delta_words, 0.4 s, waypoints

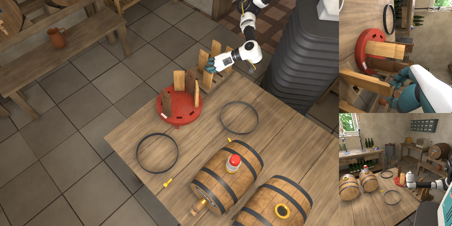R 166 948 863, -55 61 57, -72 0 -69, 25, tips 15 27 125, 24 67 125, 7 67 125, -10 40 66, -21 39 60. Base. Camera 1909, -4 85 52, 100 5 0

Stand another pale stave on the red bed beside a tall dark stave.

R down 3 tipaway 0 open 1t500500500m500500500r500500500l500500500 B500500500
